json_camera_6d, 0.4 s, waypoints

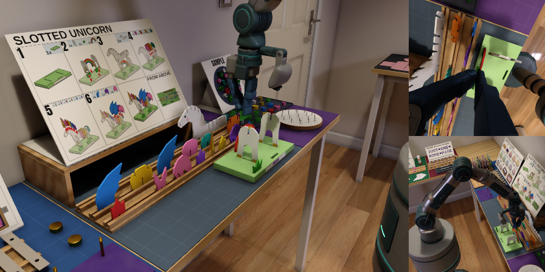R 116 -74 978, -2 90 43, 80 27 -53, 3. Base. Camera 471, 0 -91 -41
{"arm": {"position": [0.116, -0.074, 0.978], "rotation": [0.595, -0.330, 0.732, 0.803, 0.272, -0.530], "gripper": 0.003}, "base": [0.000, 0.000, 0.000]}

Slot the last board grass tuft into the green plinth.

{"arm": {"position": [0.189, -0.025, 0.930], "rotation": [0.602, -0.328, 0.728, 0.798, 0.242, -0.551], "gripper": 0.000}, "base": [0.000, 0.000, 0.000]}
